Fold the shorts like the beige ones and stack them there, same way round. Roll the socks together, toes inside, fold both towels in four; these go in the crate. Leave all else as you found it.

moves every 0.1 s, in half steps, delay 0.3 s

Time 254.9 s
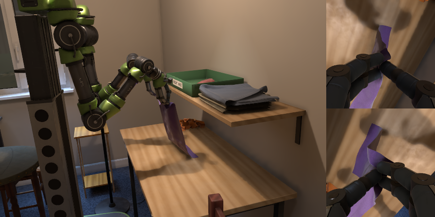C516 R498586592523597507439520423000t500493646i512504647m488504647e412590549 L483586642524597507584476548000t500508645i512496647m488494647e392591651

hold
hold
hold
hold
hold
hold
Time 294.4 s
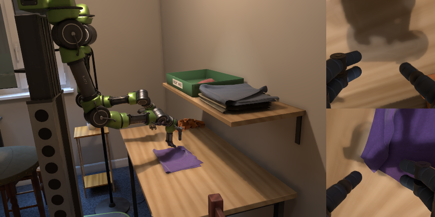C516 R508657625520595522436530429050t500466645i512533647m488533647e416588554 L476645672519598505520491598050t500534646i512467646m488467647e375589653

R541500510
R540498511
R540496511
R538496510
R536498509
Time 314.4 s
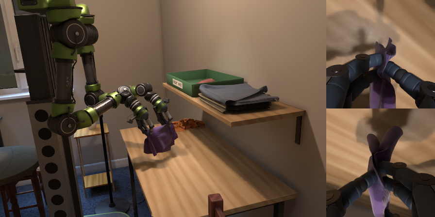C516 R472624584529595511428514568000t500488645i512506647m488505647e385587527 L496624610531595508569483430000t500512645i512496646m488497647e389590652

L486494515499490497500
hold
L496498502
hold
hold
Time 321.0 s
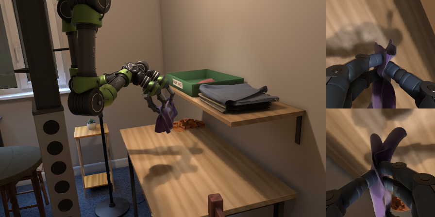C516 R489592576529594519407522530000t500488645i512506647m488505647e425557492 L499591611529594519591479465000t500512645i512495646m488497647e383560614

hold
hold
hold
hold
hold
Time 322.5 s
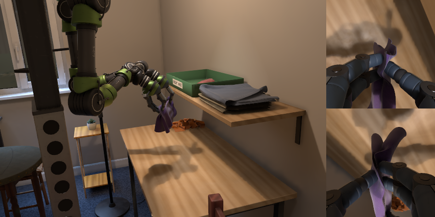C516 R489591577529594519407523530000t500488645i512506647m488505647e425557492 L499591612529594518592478466000t500512645i512495646m488497647e382560614

R493468544491492495500 L485472545494494494500
R494466545492492493500 L485468545494494494500
R496464546492492493500 L484466547494494494500
R497462549492490493500 L483464548494494494500
R497460549492490493500 L482462550494494494500
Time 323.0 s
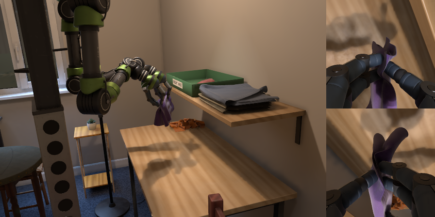C516 R488585586532593515407528523000t500488645i512506647m488505647e429559500 L496585622532593516592473470000t500512645i512496646m488497647e379560613

R499458550491490492500 L481460552494494494500
R499454550491490492500 L481458552494494494500
R499452553493490492500 L481456552494494494500
R499450553493490492500 L484454551495494493500
R501448554496488491500 L483452553496492491500
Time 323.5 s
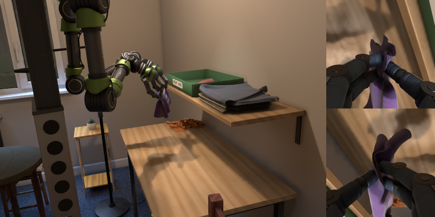C516 R488577597536593512407534515000t500488645i512506647m488505647e433560512 L493578632535593513592468476000t500512645i512496646m488497647e377560612

R501444554497488489500 L485450554499492490500
R502442557497488489500 L486446556499490490500
R503442558497488489500 L486442556499490490500
R506440557497488489500 L487440557499490490500
R510438554497486489500 L490438557499492490500
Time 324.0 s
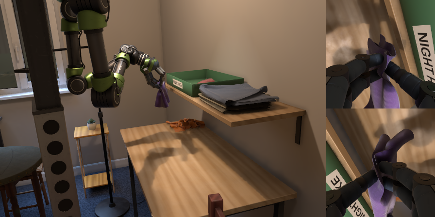C516 R488566609541590511409541506000t500488645i512506647m488505646e436559525 L490568644541591511590462481000t500512645i512496646m488497647e378560611

R513436549496486486500 L492436553499492490500
R518436545496486486500 L495436548499492490500
R521434540496488486500 L498434543500490488500
R527432534497488489500 L502432536498490487500
R533428531497488489500 L510424534498490487500
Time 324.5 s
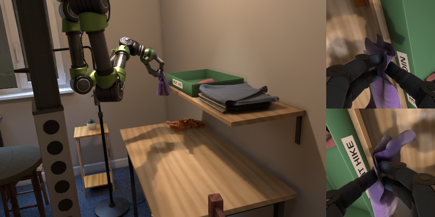C516 R490553621548587513413549496000t500488645i512506647m488505646e437557539 L488555657547588513588455488000t500512645i512496646m488497647e384560612

R537428528497488489500 L517422531497492489500
R528448519 L514442520500494493500
R516472509498496496500
L500490500
hold
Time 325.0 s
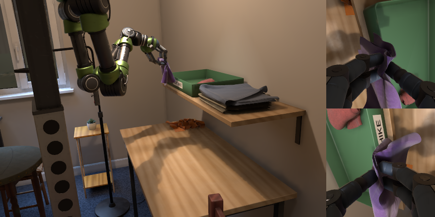C516 R497538629554583515418555487000t500488645i512506647m488505646e440553549 L490539665553583515585447494000t500512645i512496646m488497647e392560618

hold
hold
hold
hold
R500500496 L502498497498500499500
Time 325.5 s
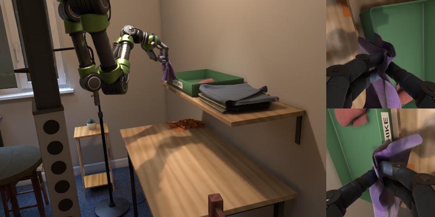C516 R498536630554583515418556485000t500488645i512506647m488505646e441552552 L490537666554583515584446495000t500512645i512496646m488497647e395559620

R500500493 L501498494
hold
hold
hold
hold
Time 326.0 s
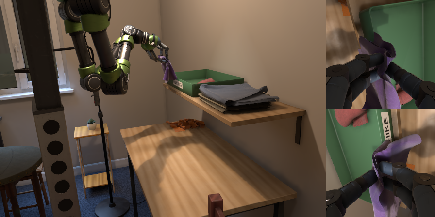C516 R499536630554583515418556485000t500488645i512506647m488505646e441552552 L491537666554583515584446496000t500512645i512496646m488497647e395559620

hold
R517476507498496496500 L514472508500498496500
R536456518498492492500 L528448519500494493500
R553448524497490489500 L541442524499492490500
R561460522496490491500 L550454522496492491500
R565474519497492494500 L556472519497492494500
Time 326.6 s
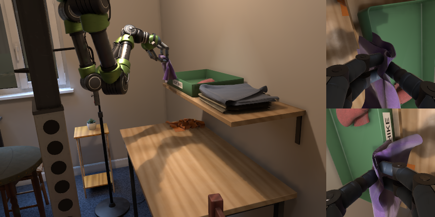C516 R500534631555582515419557484000t500488645i512506647m488505646e441552552 L492535666555582515583445496000t500512645i512496646m488497647e396559621

R569486517 L563482516497494494500
R572490516 L570490515498494496500
R574494516501500498500 L574494516
R578494518 L577496519497494498500
R578496518 L578496520
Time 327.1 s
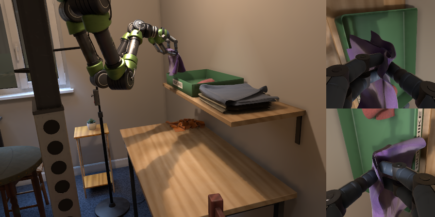C516 R514528636558580516423560478000t500488645i512506647m488505646e447548558 L504528672558580516581441502000t500512645i512496646m488497647e407557628

R575498518 L577498519497496498500
R572498516500500500500 L572498516498496499500
R567500516 L565500515
R564504514499500502500 L561502515499496502500
R560510512 L559508514
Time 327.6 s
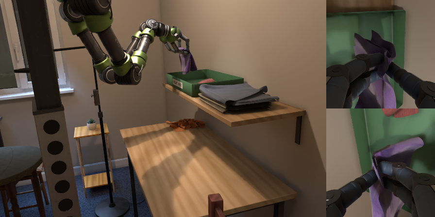C516 R531527641558580516423560478000t500488645i512506647m488505646e455544563 L521527676558580516580440506000t500512645i512496646m488497647e418552633

R560514512501500503500 L557514513499498502500
R556518512501500503500 L556518512499498502500
R554520511501500503500 L553522512
R550524510 L551522511499498502500
R550526510 L547524511
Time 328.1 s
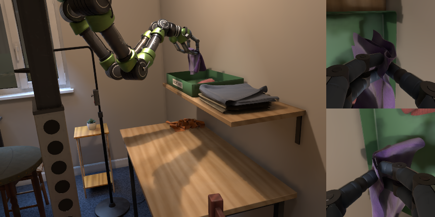C516 R544530645557581516422559478000t500488645i512506647m488505646e462539566 L534530680557581516581442509000t500512645i512496646m488497647e427547636

R545526510499500502500 L545524510499500502500
R543526509 L542526508499500502500
R540524507501500503500 L540524507
R535524507 L535522507497498501500
R524516502 L523514504
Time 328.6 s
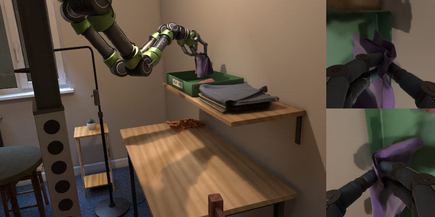C516 R556535648556582515421558478000t500488645i512506647m488505646e467535568 L546535683555582516582443510000t500512645i512496646m488497647e433544638

R512506500500500500500
hold
hold
hold
hold
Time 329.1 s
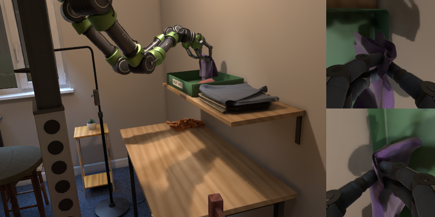C516 R562539650555582515421557478000t500488645i512506647m488505646e471532569 L552539685554583515582444511000t500512645i512496646m488497647e437541639

hold
hold
hold
hold
hold
